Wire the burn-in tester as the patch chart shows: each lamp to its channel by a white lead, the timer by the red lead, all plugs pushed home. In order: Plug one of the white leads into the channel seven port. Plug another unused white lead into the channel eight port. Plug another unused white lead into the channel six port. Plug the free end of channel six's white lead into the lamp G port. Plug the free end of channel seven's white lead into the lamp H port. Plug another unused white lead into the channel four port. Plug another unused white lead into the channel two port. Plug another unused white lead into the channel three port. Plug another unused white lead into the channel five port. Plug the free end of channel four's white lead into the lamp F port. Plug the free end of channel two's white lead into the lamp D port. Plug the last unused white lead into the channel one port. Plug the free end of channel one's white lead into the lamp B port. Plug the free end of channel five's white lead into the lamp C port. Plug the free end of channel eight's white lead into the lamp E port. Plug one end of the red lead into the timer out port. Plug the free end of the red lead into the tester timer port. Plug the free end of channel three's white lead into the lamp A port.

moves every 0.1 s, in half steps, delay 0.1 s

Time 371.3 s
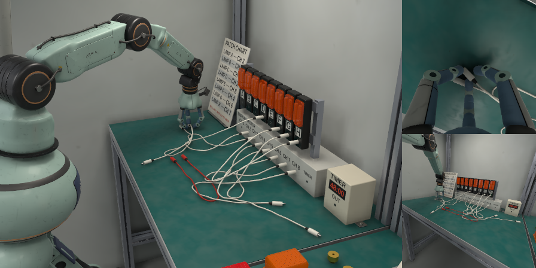C523 R487672659496599517522517404020t500480646i515509646m485508646e447565587

Ri496498500
Rt500498501i496497500m504498500
Ri496497500m499500500
Rt500503499i494496497m507496497
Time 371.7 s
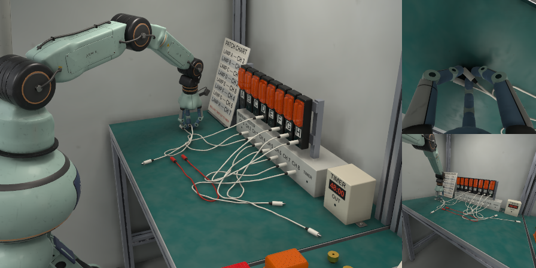C523 R487672659496599517522517404016t500479646i512507647m487507647e447565587

Rt500504499i493497496m508496496
Ri494497496
Rt500505499m508496496
Rt500505498i492496495m509495495
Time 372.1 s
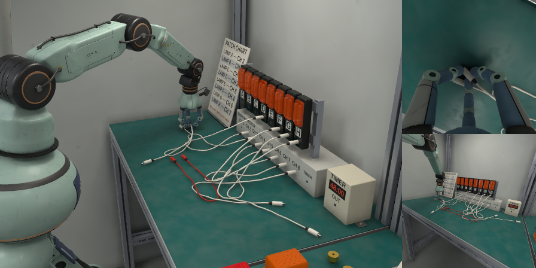C523 R487672659496599517522517404014t500480646i511506646m488507647e447565587

Rt500506498i491496495
Rt500506497i490495494m510494494
R500502500t500507497i489495493m511494493
R500496500t500508497i488494493m512493493
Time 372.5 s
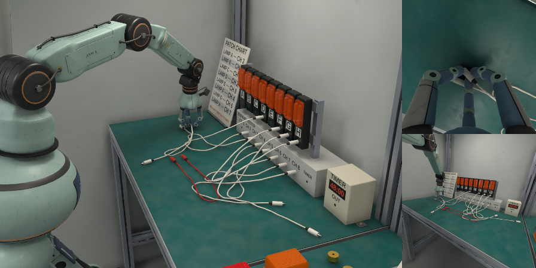C523 R487672659496599517522517404013t500481645i510505646m488506646e447565587

R499486497t500509497i487494493m513493493
R498472492500502500500t500509496i486494492m514493492
R501462484501510498500i486494492m515493491
R509452470507532493500i485494491m516493490
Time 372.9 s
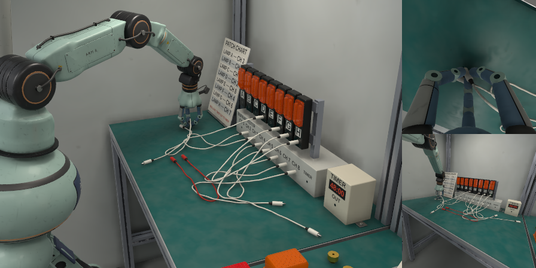C523 R487667658497598517520517404009t500485644i509504645m489504645e446558586

R519452455514554490500t500508496i484494490m517493489
R529464445524568489500i483493489m518493489
R537482445533570488500t500509496i482493489m519492489
R538496451540564485500t500510495i481493488m520492488
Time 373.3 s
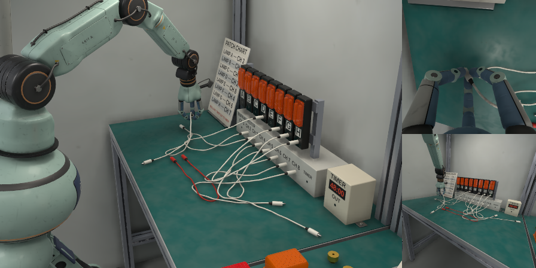C523 R493659649513595529482531407008t500485644i509503645m490504645e446539577

R537502460544556483500t500511494i480493487m521492487
R535506467542544482500i479492486m522491486
R536510468539538479500t500512494i478492485m523491485
R546516468537544478500i477491484m523490484
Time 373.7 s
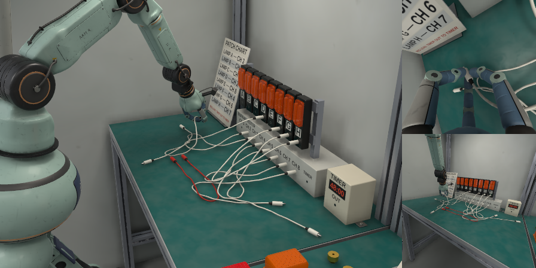C523 R501659641539580547456560434008t500485644i509504645m490504645e448536573

R554522470535554477500t500513493i476491483m524490483
R563528475529560473500t500514492i475490482m525489482
R565532486521558471500i474490481m526489481
R559532497513546472500t500515492i473490481m527488481
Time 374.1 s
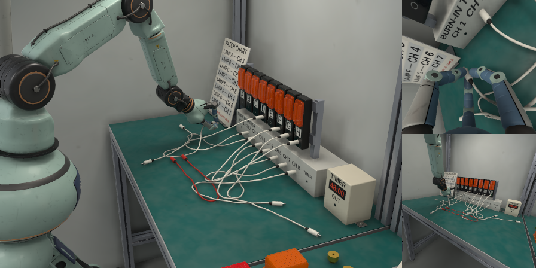C523 R512662635565562544449579466007t500486643i509504645m490505645e450544576

R547528504507532478500t500515491i473489479m528488479
R529516506503516488500t500516491i472489479
R516508505503506495500t500517490i471488477m529487477
hold
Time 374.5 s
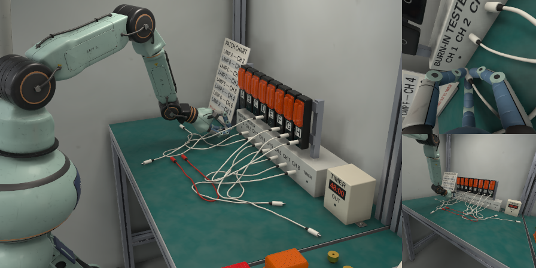C523 R523667635583548530455588484007t500486643i509504645m490505645e450559583

hold
hold
hold
R509500501499502497500
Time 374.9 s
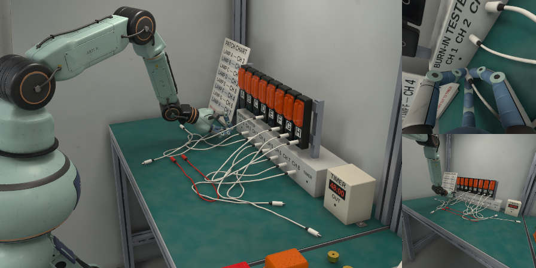C523 R524668635583547530455588484007t500486643i508504644m490505645e450559583

R520500503500502496500
R524500503501502494500t500516491i470489477m530487477
R521502504
R514502504502500497500
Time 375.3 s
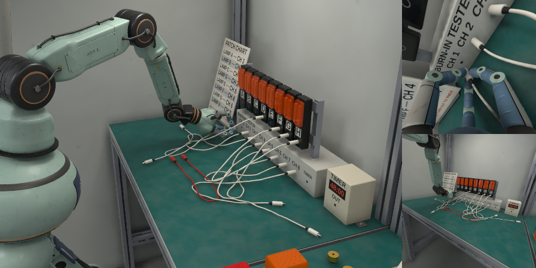C523 R528667635585544529458590485007t500487643i508504645m490505645e451562583

R510500504501500498500
hold
hold
Rt500515491m531487476
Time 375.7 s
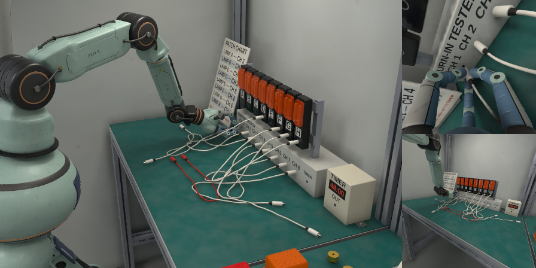C523 R529668636585544529459590486007t500487643i508505645m490505645e451563583

hold
hold
R503498502
R505498503
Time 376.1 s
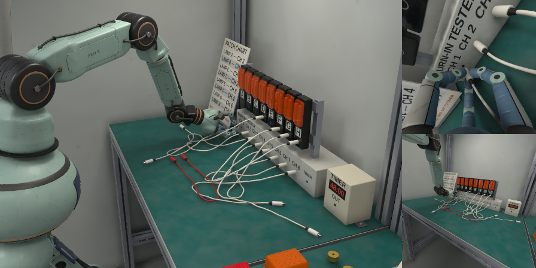C523 R529668636585544529459590486007t500487643i508505645m490505645e451563583

R507500504
R508500503
R510500504
R513500506
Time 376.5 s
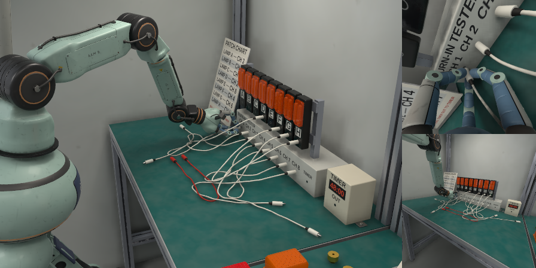C523 R531667637585544529459590486006t500487643i508505644m491506645e452564582

R516500505
R517500506t500514492i470487476m531487475
R519500507
R522500507
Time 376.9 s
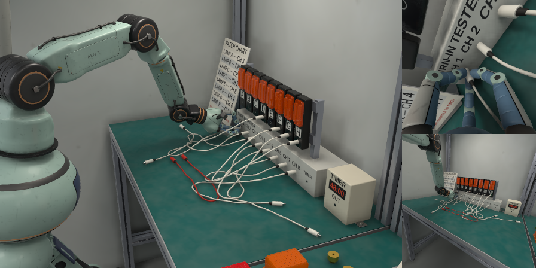C523 R532667637585544529459590486006t500488642i508507644m491507644e452565582

R519500507
Rt500512494
hold
hold
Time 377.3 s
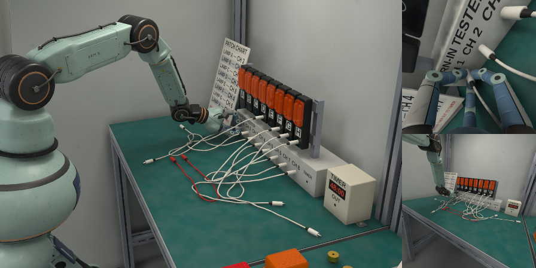C523 R533667637585544529459590486006t500488642i507508644m493509644e453565582

R503500502
R497500501
R496502500
R494502499
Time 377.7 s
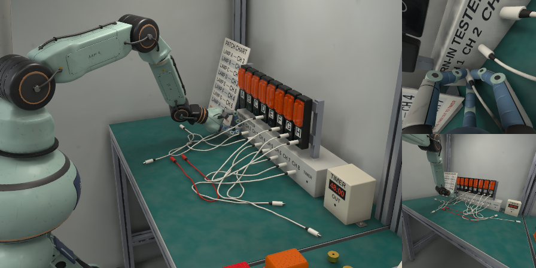C523 R533667637585543529459590486006t500487642i507507644m492508644e452565582

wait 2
Rt500510495i477489484m523488483
Rt500504498i492496495m508496495
Rt500499500i501501500m499501500
Rt500497500i502502500m498502500
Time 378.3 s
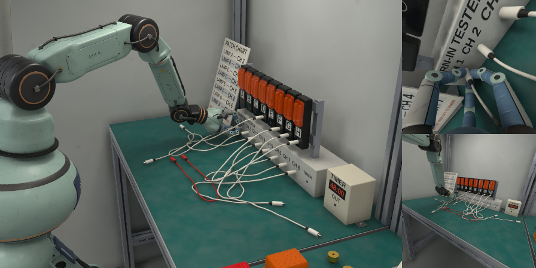C523 R532667637585543529459590486008t500485643i508506645m491507645e452565582

Rt500497500i502502500m498502500
R497500501
hold
hold
R497498498t500501500i505502500m496502500
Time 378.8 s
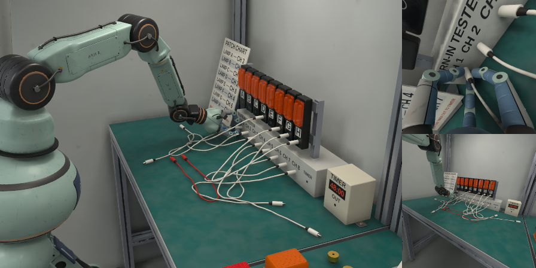C523 R532667637585544529459590486014t500483643i510508645m489509645e452565582

R476492492497498505500t500499502i507503501m494502501
R452480486492492509500t500497502i507502501m493501501
R428456483487474518500t500496502
R414440486481454526500t500497502i503501501m497500501
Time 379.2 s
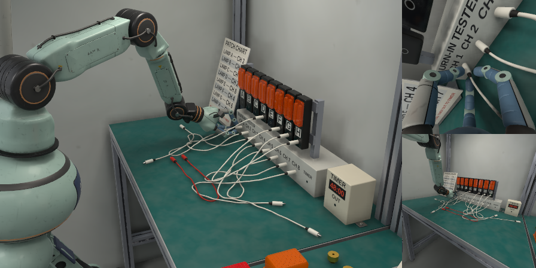C523 R527665636583547530456588482022t500482645i516510646m484511646e451559582

R414436498473436528500
R420442511463428529500t500499501
R433454520452430524500t500504498i494496498m506497498
R444464529447434521500t500501500i500499500m501500500
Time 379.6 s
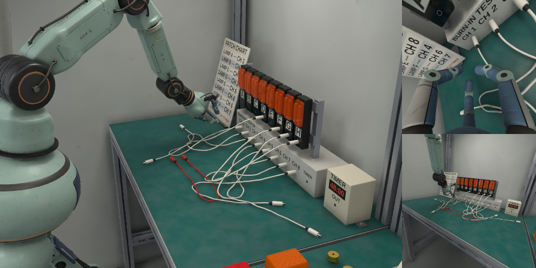C523 R508653636555568548456573447027t500479647i518511646m481511646e447534572

R451476533448438519500t500505498i494496497m506497497
R457484535450440516500t500509497i490494495m510494495
R455492542457436513500t500499501i501501501m498501501
R451504547464430513500i505503503
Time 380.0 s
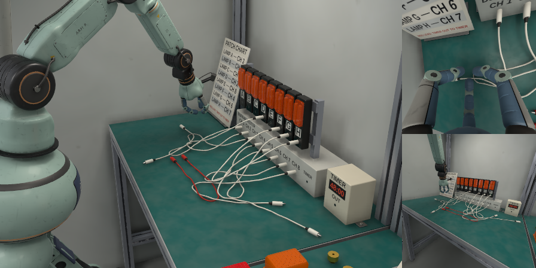C523 R495648643521592534488537408010t500486644i511506643m490506643e443531573

R451520547471426513500
R454536547477428514500
R468550536485442512500
R481556523493460512500
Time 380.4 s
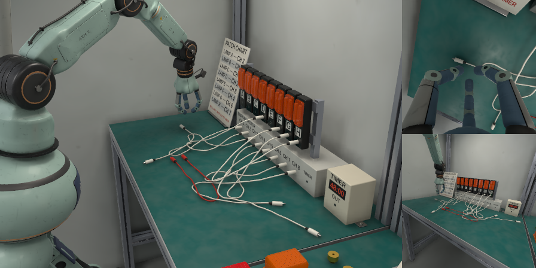C523 R485653651501598520530519407023t500480647i517510647m483510646e444541580

R491542511497480508500
R498522503499494502500
R500508500
hold
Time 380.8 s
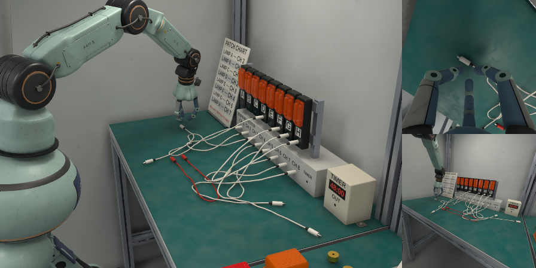C523 R482662654492598515546517413024t500480647i517510647m483510646e445552584

hold
hold
R497510508
R493520515
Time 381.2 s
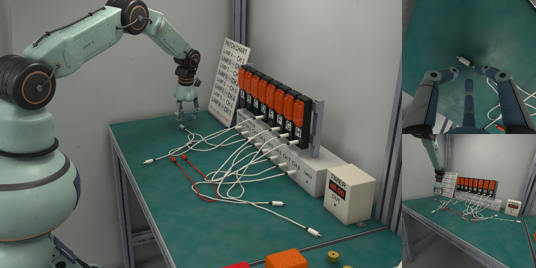C523 R482663655492598516546518413024t500480647i517510647m483510646e445553585

R492524516499500502500
R495520516
R496520510
R500516504
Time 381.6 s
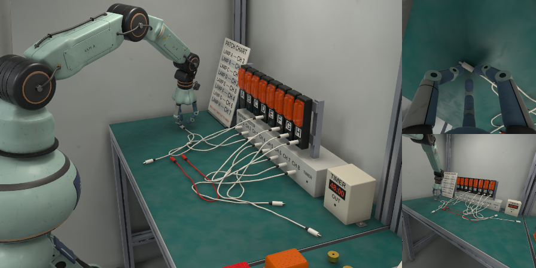C523 R481667658492598515546517413024t500480647i517510647m483510646e445558587

R500510500
hold
hold
hold
R500506500
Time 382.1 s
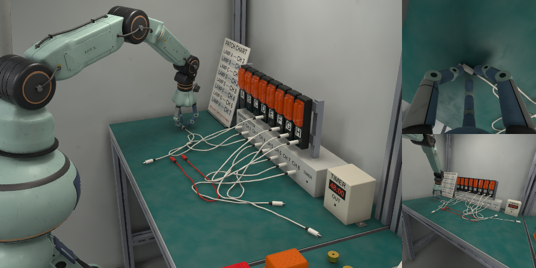C523 R481669658492598515546517413024t500480647i517510647m483510646e445559587

R501512503
R501514503
R500512500
R497508501
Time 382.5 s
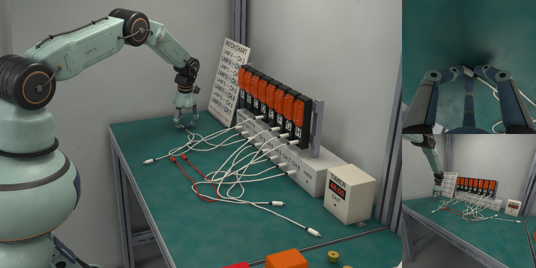C523 R481671658492598515546518413024t500480647i517510647m483510646e445561587

R495506504
R496508507
R496508507
hold
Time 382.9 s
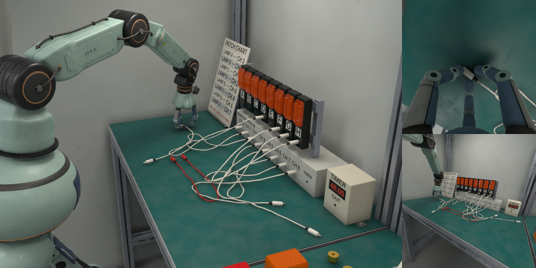C523 R480671659492598516546518413024t500481646i517510647m483510646e445562588

R499506502
Ri495497500m504498500
hold
Rm504497500
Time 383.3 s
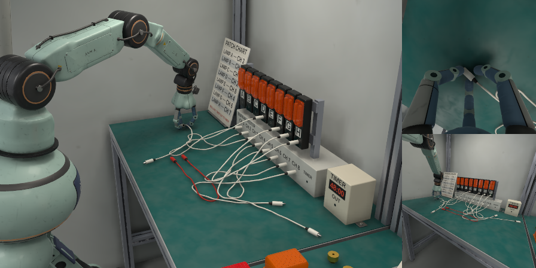C523 R480671660492598516546518413021t500481646i516509647m484510647e445563588

Ri495497499m504497500
Ri495497500m504497500
Rm501500500
Rt500505498i493496496m507496496
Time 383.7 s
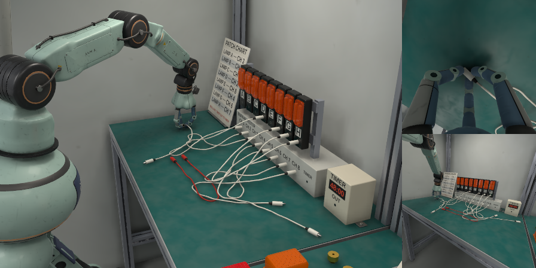C523 R480671660492598516546518413015t500481646i511506648m487507647e445563588

hold
hold
Rt500505499i493497496m508496496
Rt500506498i492496495m508495495
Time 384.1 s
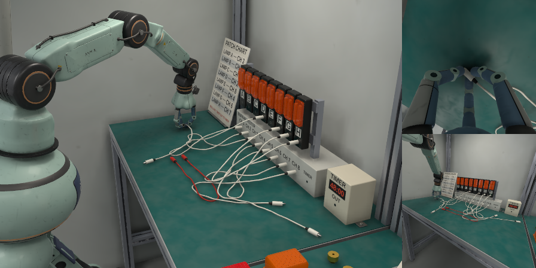C523 R480672660492598516546518413014t500482646i511506646m488507646e445563588

Rt500507498i491495495m509494495
Rt500507497i490495494m510494494
R499502497t500508497i489494494m511493494
R499480497501500498500t500509496i488494492m512493493
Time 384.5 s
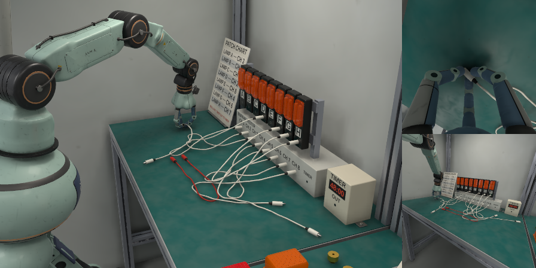C523 R480671660492598516546518413013t500482646i511505646m488506646e445562588

R503450492502502497500t500510496i487493492m513492492
R508412479503514495500i486494492m515493492
R515390465507530493500i485494492m516493491
R527392449514548490500t500508496i484494491m517493490
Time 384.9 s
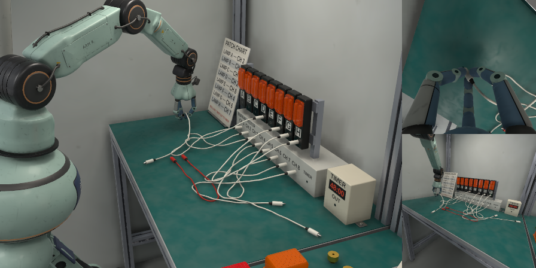C523 R482655656498598520537520409009t500485645i510504645m489505646e443544582

R535414437516562489500t500509495i483494490m518492489
R541436431524570489500t500510495i482493489m519492488
R543454430531572489500t500510495i481493488m520491487
R544470433540566489500t500511494i480492487m521491486
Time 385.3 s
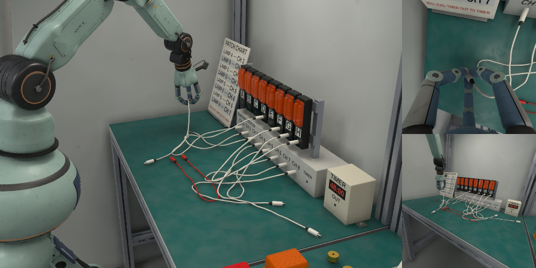C523 R492639642519592534492536407008t500486644i509504645m489505645e440523569

R542482441545560488500i479492486m522490486
R542492448545554485500t500512494i478492485m522490485
R547496451545552485500t500513493i477491484m523489484
R554504451543554484500i476491484m524489483
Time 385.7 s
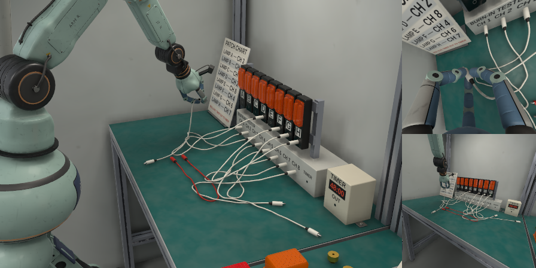C523 R501636631545575549462566435008t500487644i509504645m489505645e441517561

R565508453538558484500t500514493i476490483m525488482
R577516461531560481500t500515492i475490482m526488481
R582524471524558477500i474490481m527488480
R575528486515546479500t500516491i473489480m528487479
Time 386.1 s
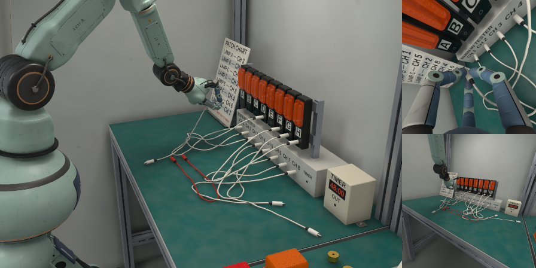C523 R518638622573555539452583472007t500487644i509504645m489506645e446526565

R564526500511534483500i472489479m529486478
R543518506505520489500t500517490i471488478m530486477
R521510508501508494500i470488477m530486476
R508504505t500515492i473489480m528487479
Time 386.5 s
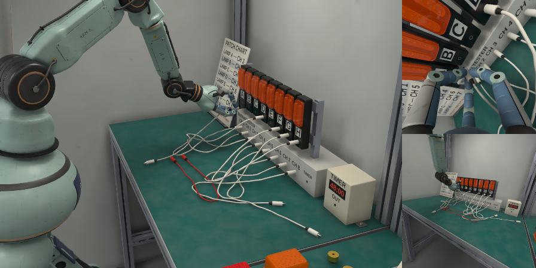C523 R528642621583547529455588484007t500488644i509504645m489506645e449535571

R502502504t500510495i478493486m523490485
hold
hold
hold
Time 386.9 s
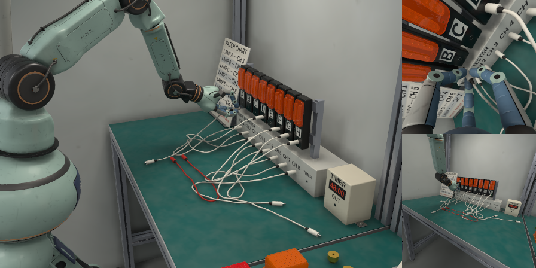C523 R528642622584547529456588484007t500487644i509504645m489506645e449536571

hold
hold
hold
R509498501498500503500i477494485m524491484
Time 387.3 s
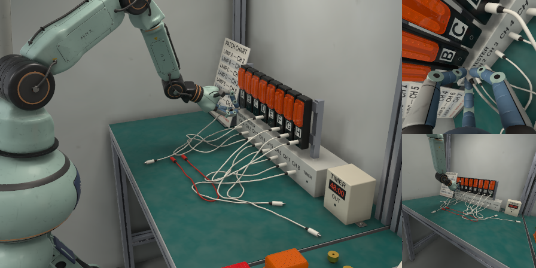C523 R528642622583547529456588484007t500487644i509504645m489506645e449536571

R519496500497500508500
R522496502496502510500
R521496504497502508500
R516498505
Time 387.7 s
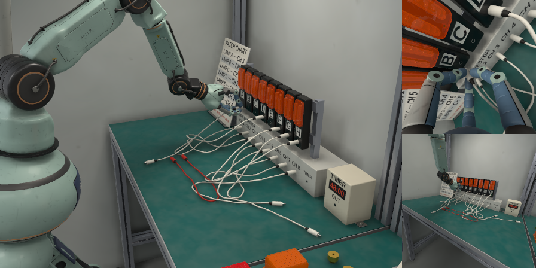C523 R532642623581552527451585483007t500487644i509505645m489506645e450535570

R510498504
hold
Rt500509495
hold
